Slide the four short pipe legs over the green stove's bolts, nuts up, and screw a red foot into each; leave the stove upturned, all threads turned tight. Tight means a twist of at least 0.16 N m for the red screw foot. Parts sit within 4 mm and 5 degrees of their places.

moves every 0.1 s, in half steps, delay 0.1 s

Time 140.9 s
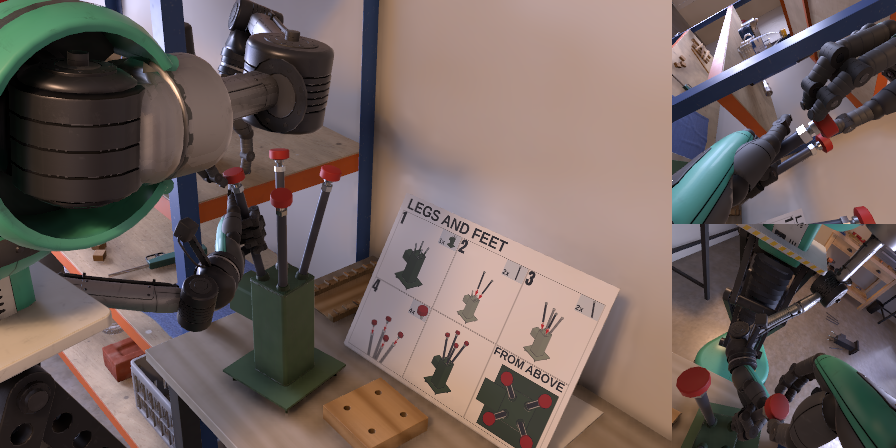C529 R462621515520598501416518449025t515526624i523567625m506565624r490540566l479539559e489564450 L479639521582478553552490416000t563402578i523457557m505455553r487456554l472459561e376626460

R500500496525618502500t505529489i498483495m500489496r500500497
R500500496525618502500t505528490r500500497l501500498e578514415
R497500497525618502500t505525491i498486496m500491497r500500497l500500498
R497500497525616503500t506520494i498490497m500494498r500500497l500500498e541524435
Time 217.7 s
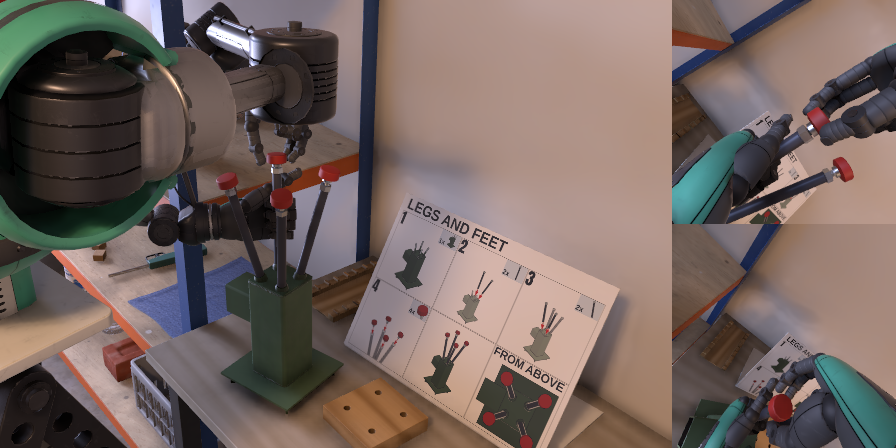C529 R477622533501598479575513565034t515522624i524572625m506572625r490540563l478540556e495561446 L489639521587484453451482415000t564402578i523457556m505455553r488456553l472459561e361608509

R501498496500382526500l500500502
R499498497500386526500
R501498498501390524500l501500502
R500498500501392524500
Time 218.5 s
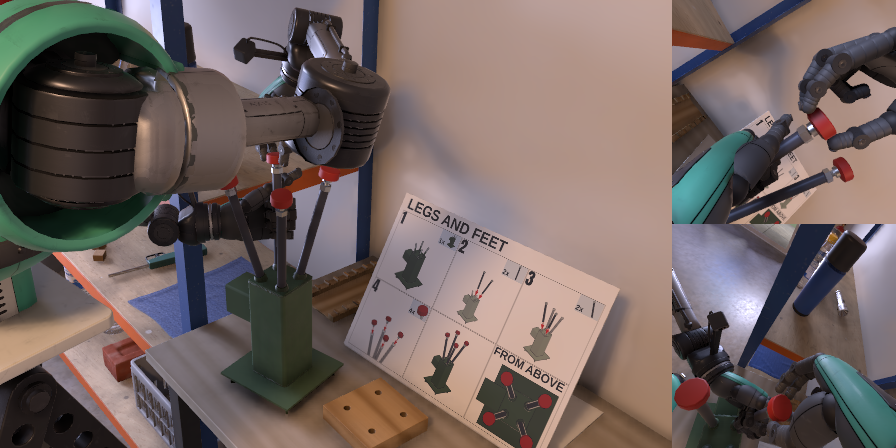C529 R477622532501598479438517577029t515524625i524569625m506569625r490540566l479540559e497568443 L489639521587485453451482415000t564402578i523457556m505455553r488456553l472459561e361608509

R499500497499440513500t501511497i499497499m500496498r500500499l500500499
R498498499501462507500t502521494i499492498m500491497r500500497l500500497
R498498499502490501500t502528490i498488496m500487495e490488509
R498498499500526494500r500500497l501500498
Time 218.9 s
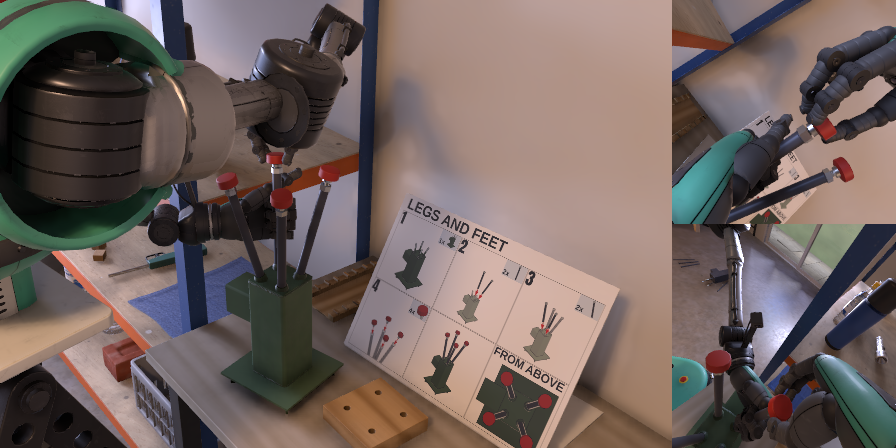C529 R477622532500598479415511552024t516527624i524566625m506566625r490540564l479540557e488566450 L489639521587485453451482415000t564402578i523457556m505455553r488456553l472459561e361608509

R498496499501556487500i499489497r500500497l501501498
R498498499502572486500t501525492i499490497m499490496l501501498
R498498499502584484500t501522493i499492498r500500497l500500498
R498496499501594481500t500518495i499494499m500492498l500500498e545474462
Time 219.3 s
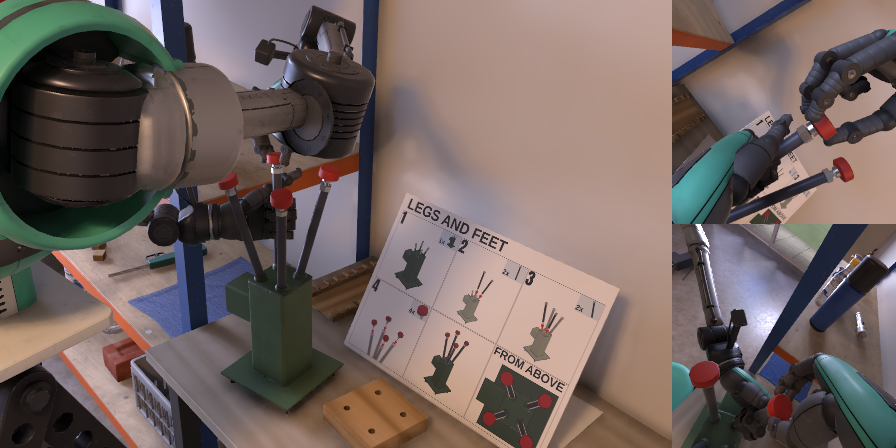C529 R477622532501598479442518579023t515527624i524565625m506566625r490540561l479540555e501567441 L489639521587485453451482415000t564402578i523457556m505455553r488456553l472459561e361608509

R498498499502602479500t500513496i499496499m500495498r500501497l500500498
R498498499503604477500t500510498i499497500m500496499l500501498
R498498499503608477500t500506499i499499500m500497499
R498498499501612477500t501507499r499501499
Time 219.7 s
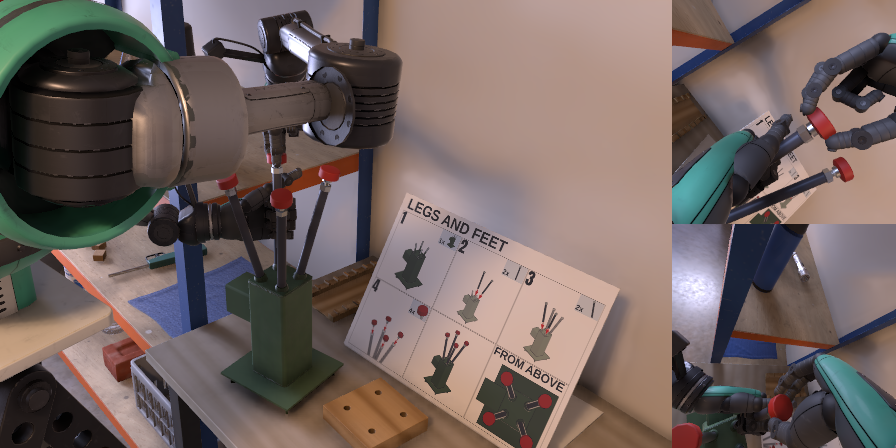C529 R477622532501598479509521597025t514527624i524566625m506567625r490541558l479541552e503560439 L489639521587485453451482415000t564402578i523457556m505455553r488456553l472459561e362608509

R498498499501614477500t501505499m500498499r500501500
R500498500500616474500t500501500i500499500m500499500r500500501
R499498497500600478500t500499500i500501500m500501500r500499500e419522556
R500498496499560487500t501499500i500502500
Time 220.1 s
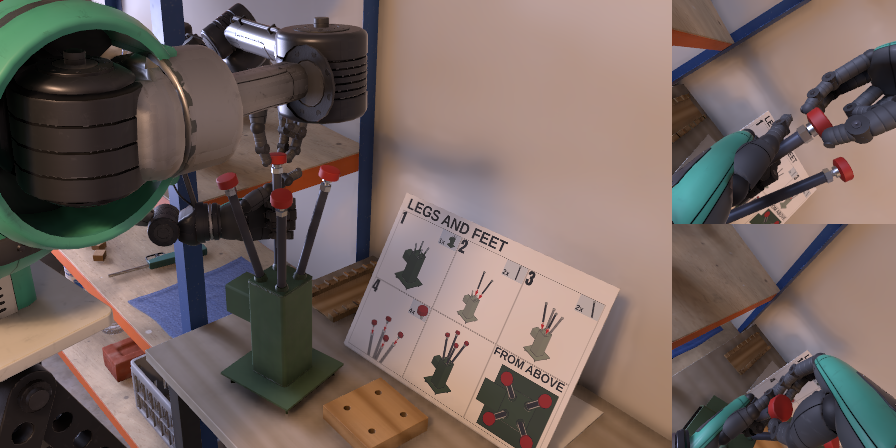C529 R477622533500598480577513562027t514525625i524566625m506568625r490541558l479541552e490560450 L489639521587485453451482415000t564402578i523457556m505455553r488456553l472459561e362608509

Rt501499500i500503500m500502500
Rt501497500i500503500m500502500
Ri500503500m500503500
Rr500500502l500499502
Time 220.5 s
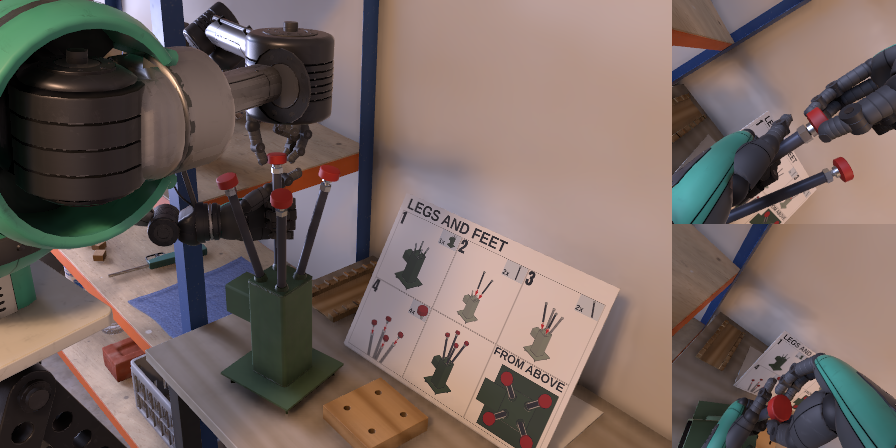C529 R477622532501598479587510548032t515523625i524570625m506570626r490541557l479541552e488562451 L489639521587485453451482415000t564402578i523457556m505455553r488456553l472459561e362608509

Rr500500504l501498503
R498500499501484503500l500498505
R499500497499442513500r500501504
R501498496498404521500r500500504l500500503
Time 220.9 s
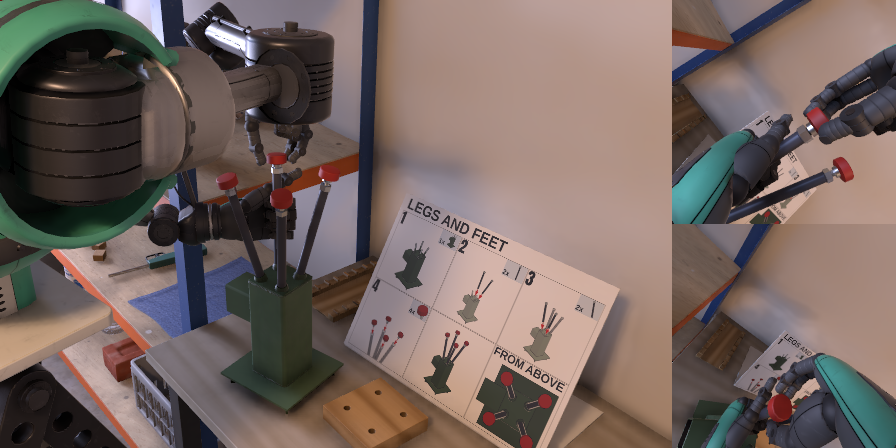C529 R477622533501598479583511555034t515522624i524571625m506572626r490541561l479539556e492562449 L489639521587485453451482415000t564402578i523457556m505455553r488456553l472459561e362608509

R502496494498384525500r500500502e576504440
R500498496500382526500r500500502l501500502
R499496497501386524500r500500502
R500498500501390524500l500500501
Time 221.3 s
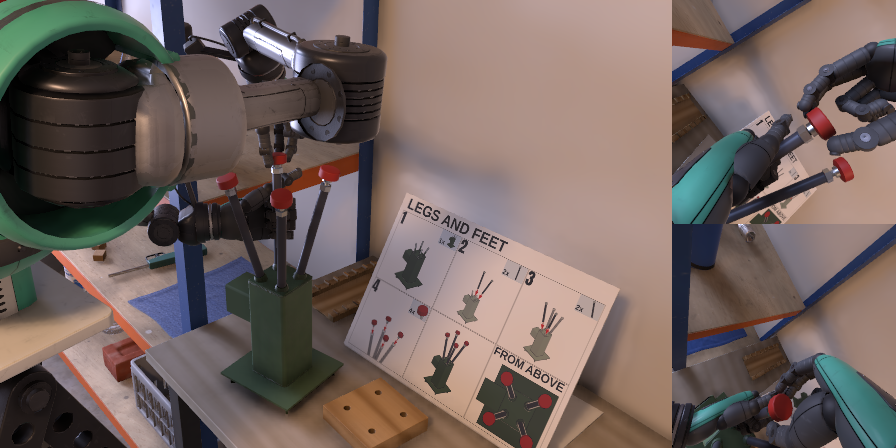C529 R477622532501598478528521594034t515522624i524571625m506572626r490541564l479539558e502563440 L489639521587485453451482415000t564402578i523457556m505455553r488456553l472459561e361608509

R502498501501392524500
R501498498499394523500t500503500i500497500m500497500
R499498497500408522500t500505500i500495500m500494500
R498498499500426517500t500501500i500499500m500499500
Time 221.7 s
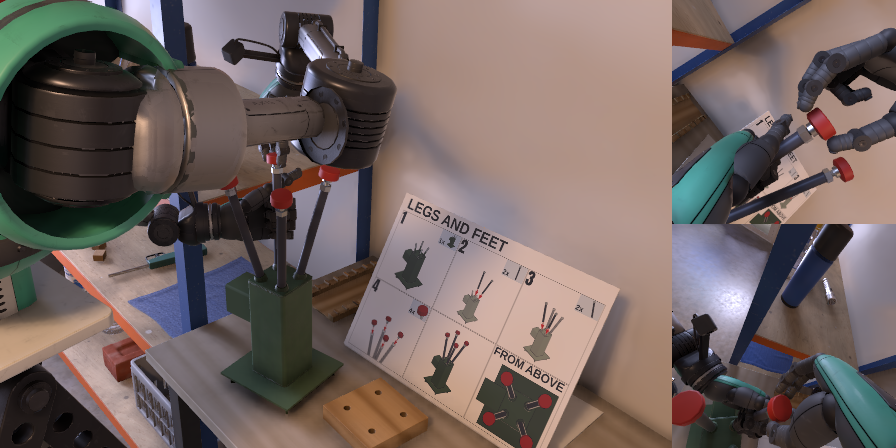C529 R477622532502598479446519582031t515524625i524570626m506570626r490541566l479539559e499569442 L489639521587485453451482415000t564402578i523457556m505455553r488456553l472459561e361608509

R500500500501438513500t501510498i500495499m500496498r500500499l500500499
R498500499500444511500t502521494i499491497m500492496r500500497l501500497
R498498499t503530489i498486496m500487495
R496496500500498500500r500500497l501501497e497492503
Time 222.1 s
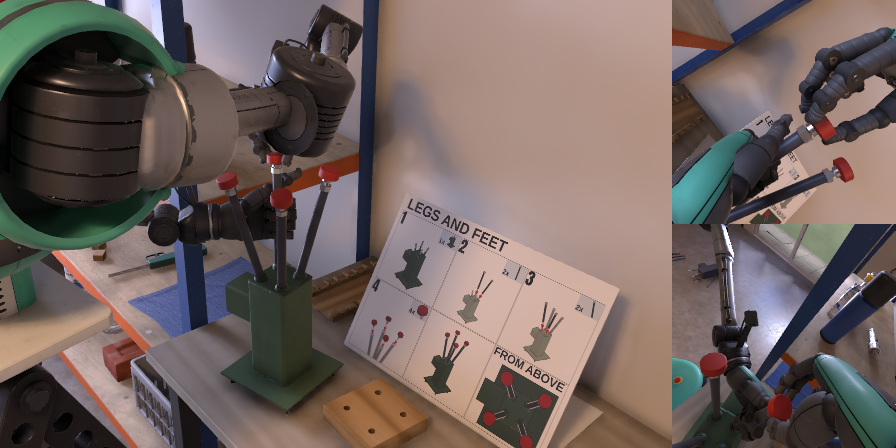C529 R477622532501598479416512553024t516527624i524566625m506566624r490541564l479539557e487566451 L489639521587485453451482415000t564402578i523457556m505455553r488456553l472459561e361608509

R497496501501534492500t501529489i498487496r500500497e554504463
R498496499501560487500t501527490i499488496l500500498
R498496499502574486500t500522493i499491497m499492497r500500497l500500498
R496496500503586482500t500516495i499494498m499494498l500500498
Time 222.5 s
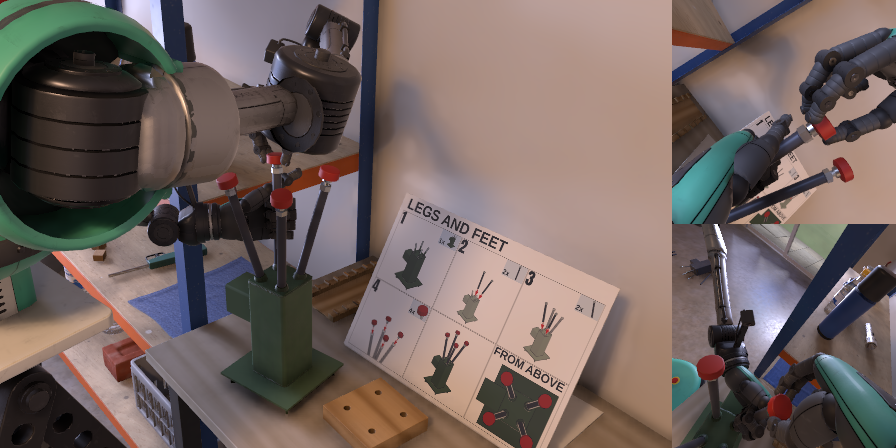C529 R477622532501598478428516568023t516528624i524565625m507566624r490541561l479540555e495567445 L489639521587485453451482415000t564402578i523457556m505455553r488456553l472459561e361608509

R496496500502596479500t501511497i499496499m500496499r500501497l500501498e544470466
R496498499503604477500t501508498i499498500m500498500l500501498e523484481
R498498499503608477500r499501498
R498496499503612477500t502510498i499497499m500496499l500501499
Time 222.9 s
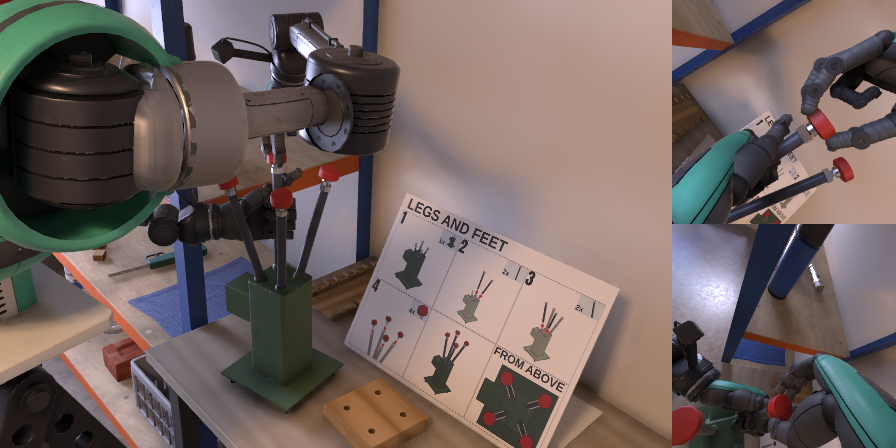C529 R477622532501598478485522596025t515527624i524566625m506567625r491541558l479540552e504564438 L489639521587485453451482415000t564402578i523457556m505455553r488456553l472459560e361608510

R498498499502614475500t502513497i499495499m500495498
R498498499502616473500t501506499i500498499m500497499
R498498499502616473500t500499500i500500501m500500501r501500500l500499500
R498496499502588479500t500499500i500501500m500501500
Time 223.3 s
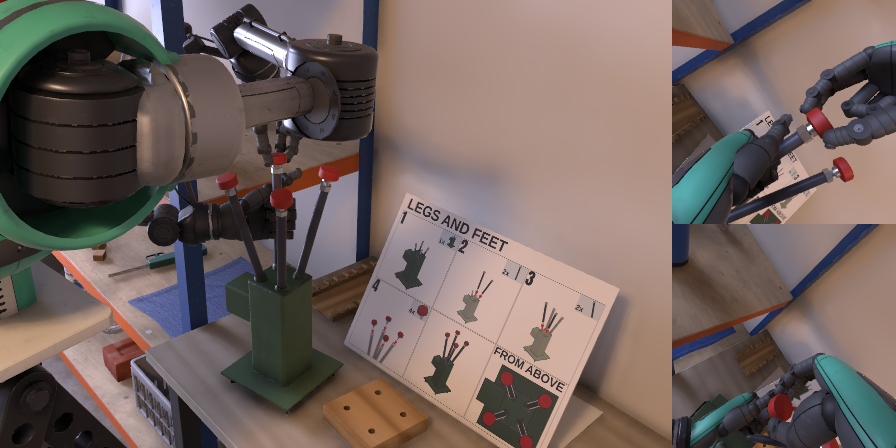C529 R477622532500598479568515572025t514526624i524566625m506567625r490542557l478541551e493563448 L489639521587485453451482415000t564402578i523457556m505455553r488456553l472459560e361608509

R499498497500546489500t500498500i500502500m500502500
R501498496498514495500t500498500i500503500m500502500
Rt500497500i500503500m500502500
Ri500503500r500500501l501500501
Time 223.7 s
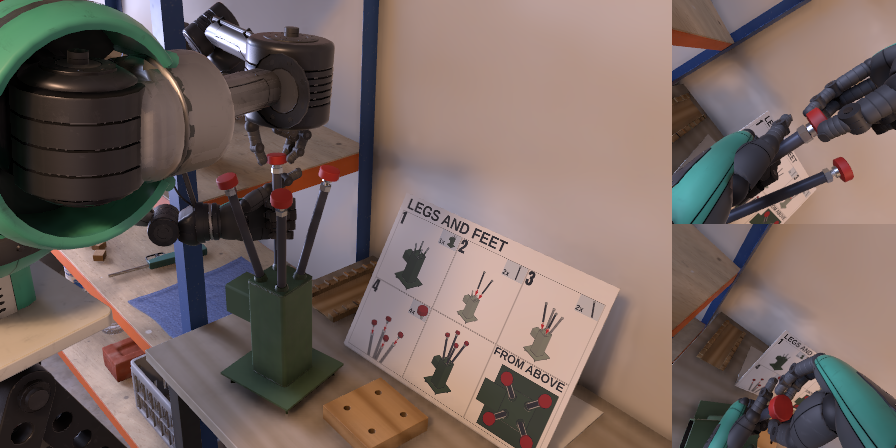C529 R477622533500598479587510548030t514524624i524569625m506570626r491542557l478540551e487563451 L489639521587485453451482415000t564402578i523457556m505455553r488456553l472459560e361608509

Rt501498500r499499504l501498502
Rl501499505
R499500497500472506500r500499506
R499500497500428515500l500500503
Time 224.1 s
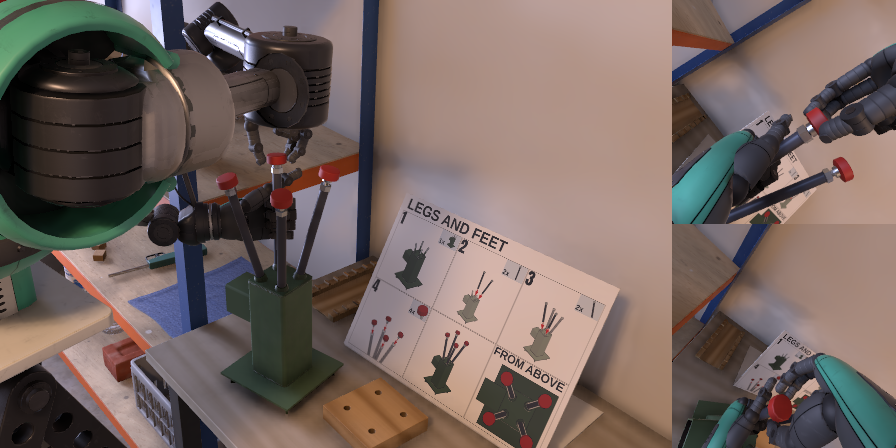C529 R477622533501598479587510549034t515522624i524571625m506572626r490541561l479539555e489563450 L489639521587485453451482415000t564402578i523457556m505455553r488456553l472459560e361608509

R501498496499394523500r500500504l500500502e582498442
R501496496498382525500l500500502
R501496496500384526500
R499498497500388526500l500500502
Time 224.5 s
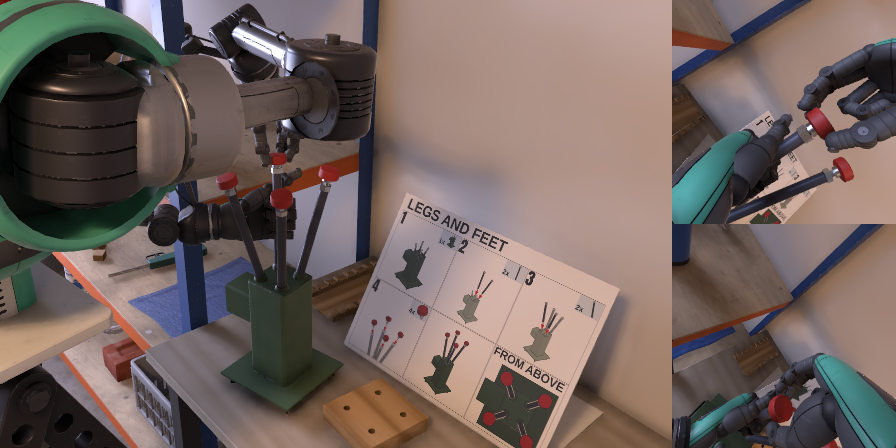C529 R477622532501598478532520592034t515522624i524572625m506572626r490540565l479539558e502564440 L489639521587485453451482415000t564402578i523457556m505455553r488456553l472459560e361608509

R501498498501392524500t500505500i500495500m500495500
R500500500501392524500
R500498500500406522500i500496500
R498498499501448513500t500506499i500498499m500498499
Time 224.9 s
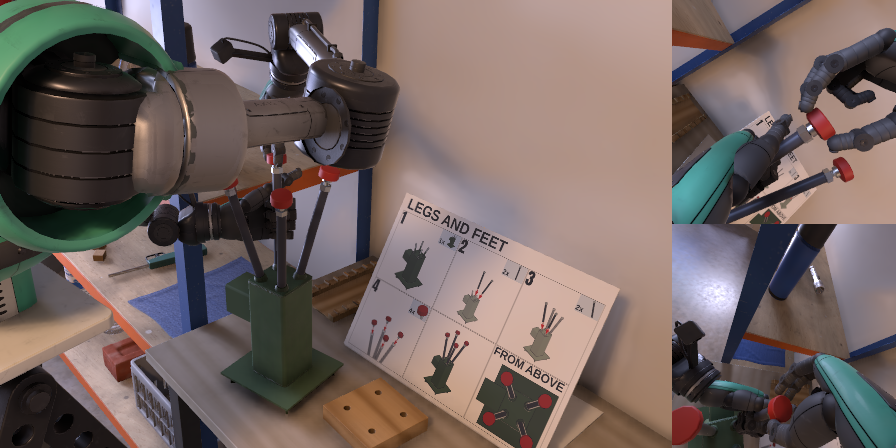C529 R477622533501598479458520588027t515525624i524567625m506567626r490540566l478539560e500569440 L489639521587485453451482415000t564402578i523457556m505455553r488456553l472459560e361608509

R498498499502500501500t501518495i499493498m500493497r500500498l501500498
R501500498502552490500t502528491i498489497m500488495r500500497e525486480
R501498498500586483500t502526491m500490495r500500497l501500497
R498498499502604479500i499490497m499488496r500500497
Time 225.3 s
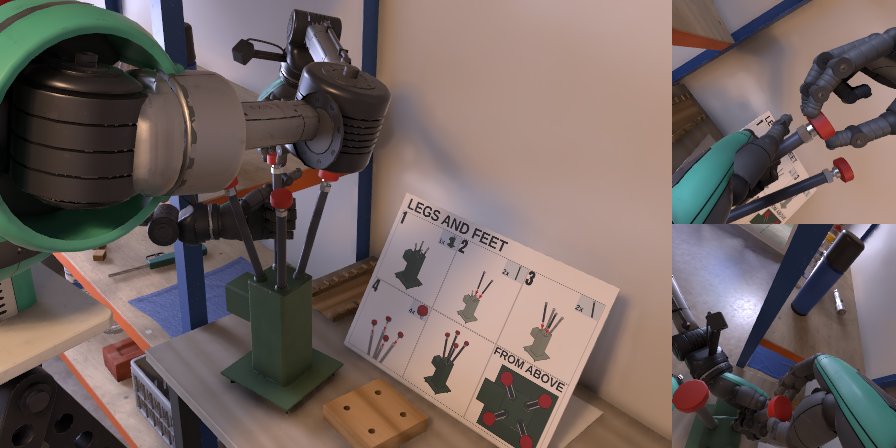C529 R477622532501598479465520591023t516527624i523565625m507566625r490540563l479539558e503567438 L489639521587485453451482415000t563402578i523457557m505455553r488456553l472459560e361608510

R498500499501610477500t501520494i499491498m499489497r500500497l501500497
R498500499501612477500t501518495i499492498m499490497r500500497
R498500499502614475500t501513497i499495499m500493498l500500498e453478546
R498500499502614475500t501505499i500498499m500497499r500500501l500500501
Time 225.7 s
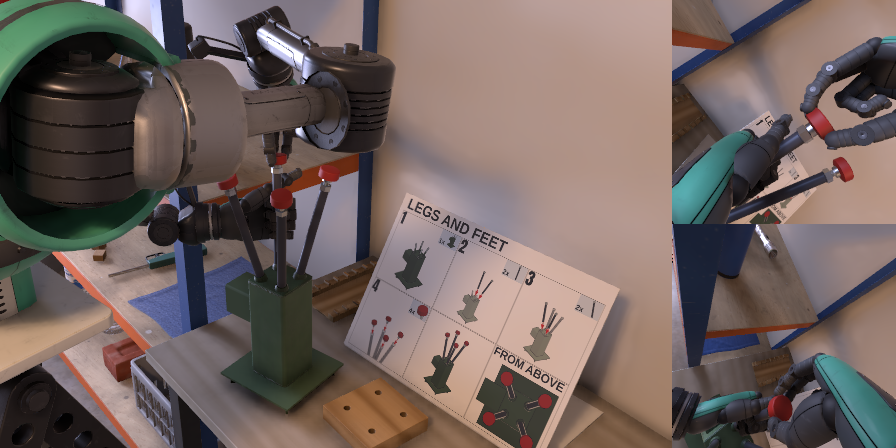C529 R477622533500598479530520593023t515527624i524565625m506566625r490540560l480539555e502564440 L489639521587485453451482415000t563402578i523457557m505455553r488456553l472459560e361608510

R499500497502610475500t501500500i500501500m500500499
R499498497500576483500t501500500m500501500
R497498497499534491500t501499500i500502500m500502500
Rt501498500i500503500m500502500
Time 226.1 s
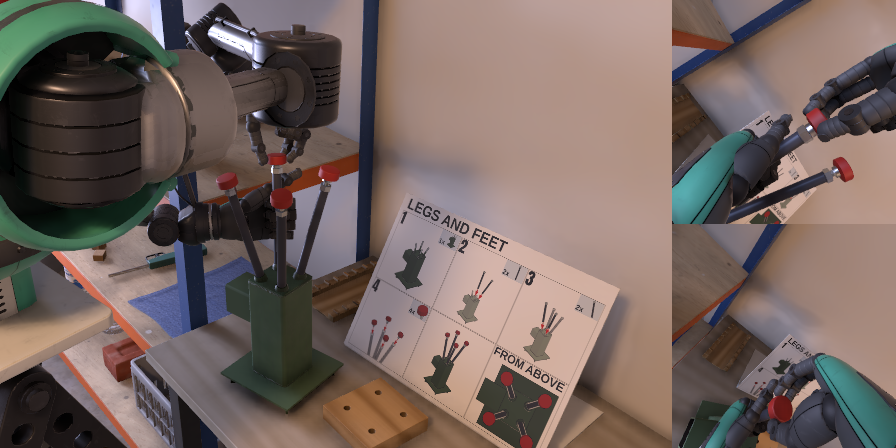C529 R477622533501598480587509549027t515525624i524566625m506568625r490540561l479539556e488562451 L489639521587484453451482415000t564402578i523457556m505455553r488456553l472459560e361608509

Rt500497500i500504500m500503500
hold
R499500497498480506500i500502500r500500502l500500502
R498500499498436514500i500502500e552498467
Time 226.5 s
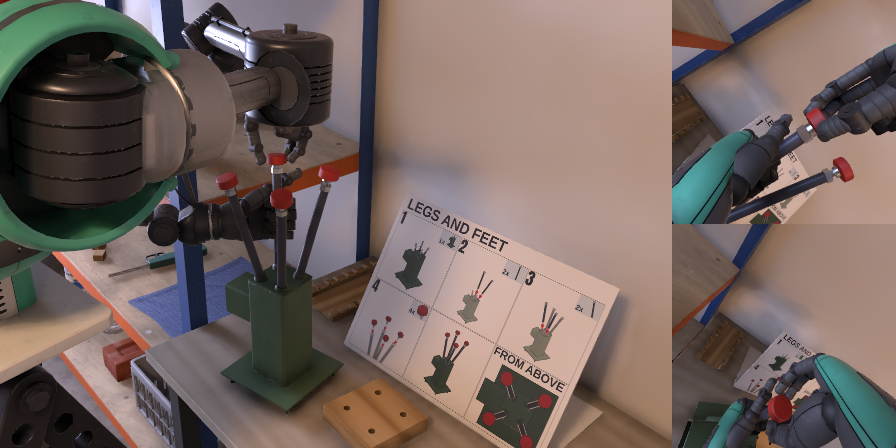C529 R477622533501598480587509549033t516522624i524570625m506571625r490540561l479539556e488562451 L489639521587485453451482415000t564402578i523457556m505455553r488456553l472459560e361608509

R501498496498400521500r500500503
R502496494499384523500l500500502
R502500494500384526500r500500502e558512448
R501498498500386526500
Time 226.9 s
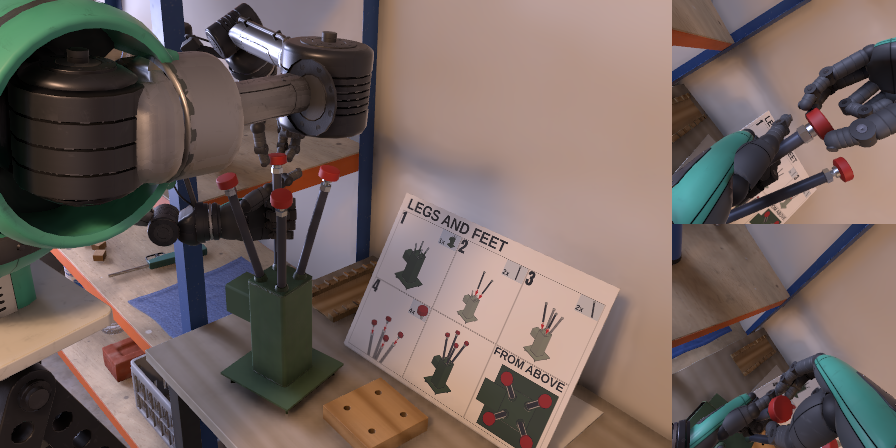C529 R477622533501598478546519587034t515522624i524572625m506571625r490540564l479539558e499563443 L489639521587485453451482415000t564402578i523457556m505455553r488456553l472459560e362608509

R500496500501390524500l500500501
R500496500501392524500 L500500496
R500498500501396524500t500503500i500498500m500497500
R501500498500410522500t500505500i500496500m500495500
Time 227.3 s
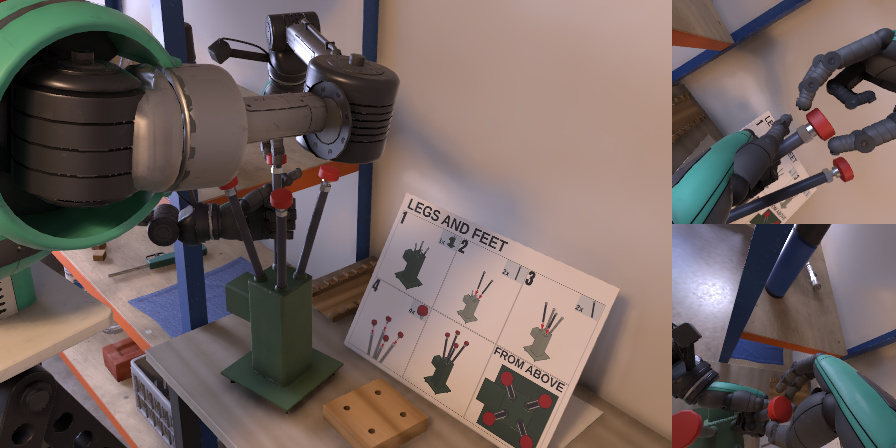C529 R477622533501598479461520590034t515522624i524572625m506571625r490540566l479539560e501568440 L489639521587485453451482415000t563402578i523457556m505455553r488456553l472459560e361608509

R498500499500428515500
R499498497499438513500t499501500i500501500m501500500
R498498499500446511500t500510497i499497499m500497498r500500499l500500499
R499498497t501522493i499492498m500492496r500500497l501500497
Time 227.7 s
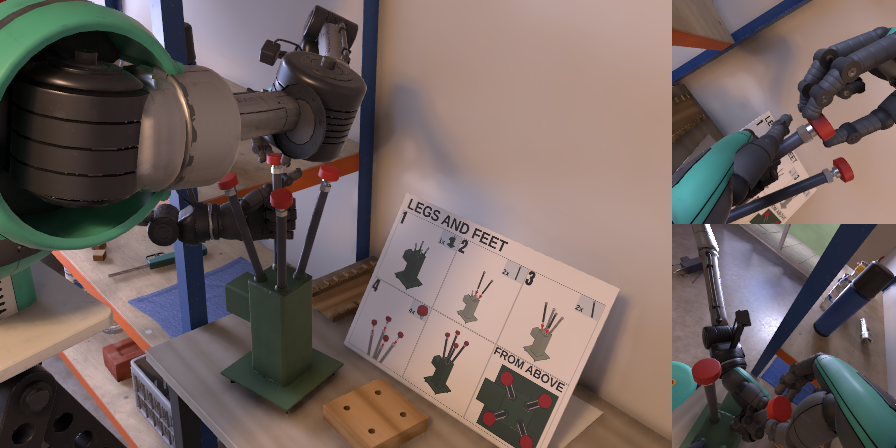C529 R477622532500598479420513559029t516524625i524569625m506567625r490540566l479539560e488567450 L489639521587485453451482415000t563402578i523457556m505455553r488456553l472459560e361608509

R499498497501500498500t502532488i498486496m499486494e506492500
R499496497501534492500t502536485i498486496m499485494r500500497l501501497
R498496499501558487500i498486495m499485494r500500497
R498496499502574486500t501532487i499487496m500486495l500500498
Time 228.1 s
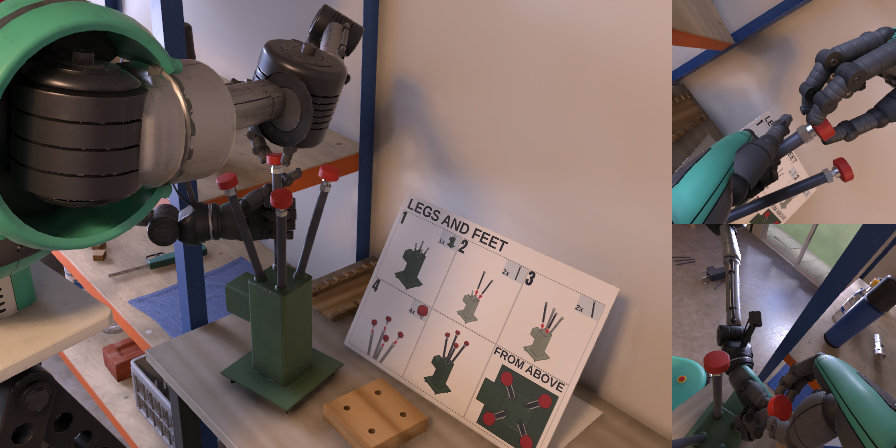C529 R477622532501598479421514559023t517527624i523565624m505565624r491540562l479539556e491567448 L489639521587484453451482415000t563402578i523457556m505455553r488456553l472459560e361608509

R496496499503586482500t501528490i499489497m501488496r500500497l500500498
R496498499502596479500t500523493i499492498m501491497l500500498
R496498499502604479500t500515496i499496499m500494498r499501497l500501498e522484483
R498498499502608479500t500511498i499498500m500496499l500501498e499496504
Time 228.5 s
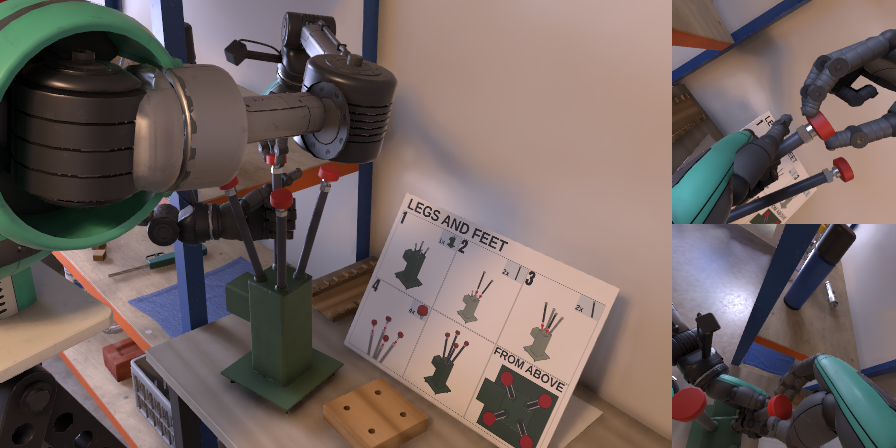C529 R477622532501598479468520592023t516527624i524565624m506566625r491540559l479540554e503566438 L489639521587485453451482415000t563402578i523457556m505455553r488456553l472459560e361608509

R498498499501612477500t501507498i499500500m500497499l500501498
R498498499500614474500t501505499m500498500r500501499
R498500499500616474500t501502500i500499500m500498500l500501500
R498500499500616474500t501500500i500499500m500499500r500500501l500500501e419488562
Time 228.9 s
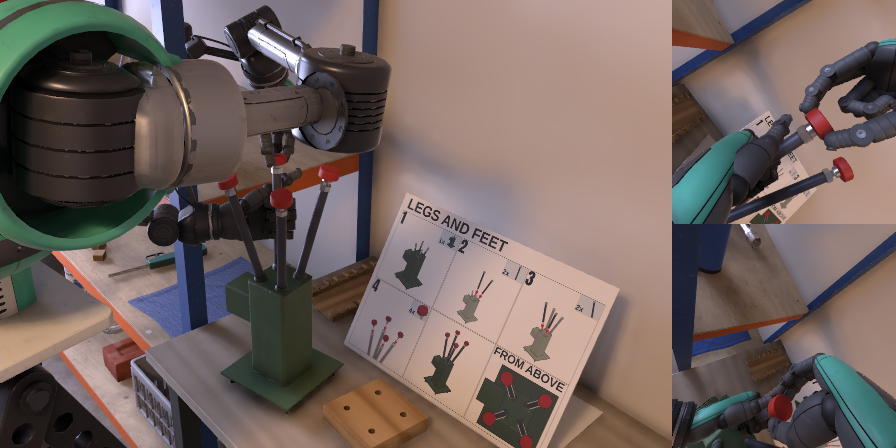C529 R477622532500598479552518584025t515526624i523567625m506568625r490541557l478541551e497564444 L489639521587485453451482415000t563402578i523457556m505455553r488456553l472459560e361608509

R499498497500588478500t500499500i500501500m500500499
R500498496499546487500i500502500m500501500
Rt500498500i500502500m500501500 Ll500500498
Rt500497500i500503500m500502500
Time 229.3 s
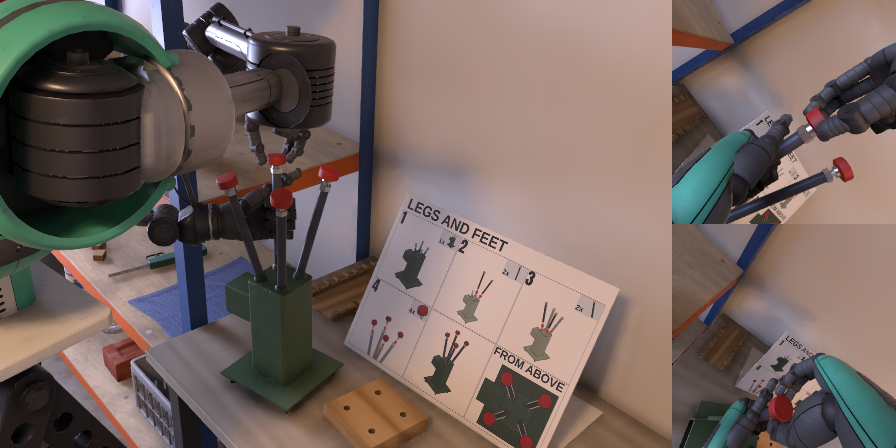C529 R476622533501598480587510549028t515525625i523568625m506569625r490541558l478541552e488563451 L489639521587484453451482415000t564402578i523457556m505455553r488456553l472459560e361608509

R500498496500500500500t500497500m500503500
Rt500497500i500501500l500499501
Ri500501500m500501500r500498503l501499504
R501498498499490502500t501499500l500500503
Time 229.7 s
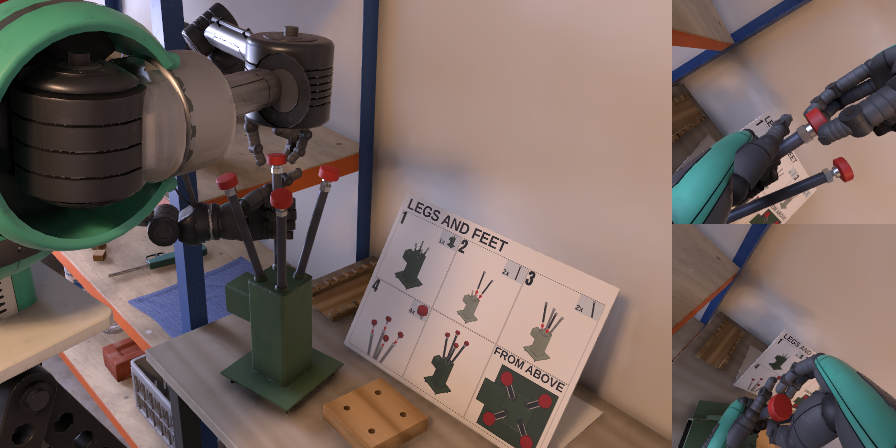C529 R477622532501598479587510548034t514521624i523570625m506572625r490541558l478540553e488563451 L489639521587484453451482415000t563402578i523457556m505455553r488456553l472459560e361608509

R501498498500450511500t501500500r500500505l500500503
R501498498499408519500
R502498494499386523500i501501500r500501503l500500502
R501498496498382525500r500500502e562508443
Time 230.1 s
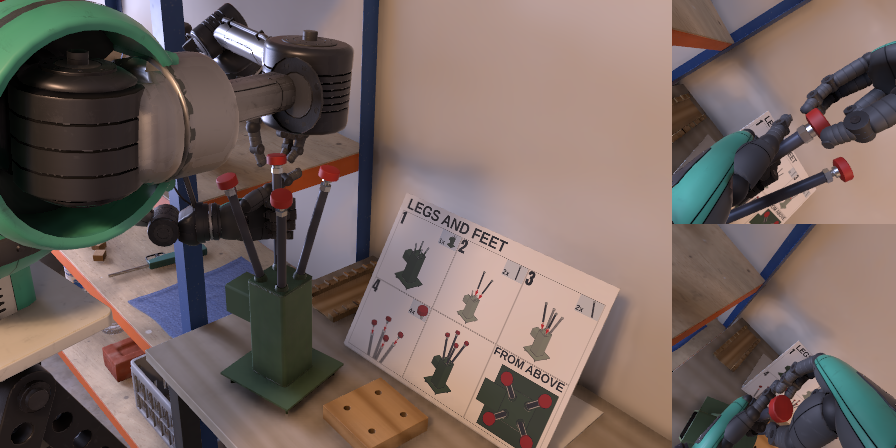C529 R476622533501598478560517579035t515521624i523571625m506572625r490540563l478540557e498564443 L489639521587484453451482415000t563402578i523457556m505455553r488456553l472459560e361608509

R501498498500386526500r500500502
R500498500501390524500l501500501
R499498497501392524500
R501498498501392524500t500502500m500499500l501499502
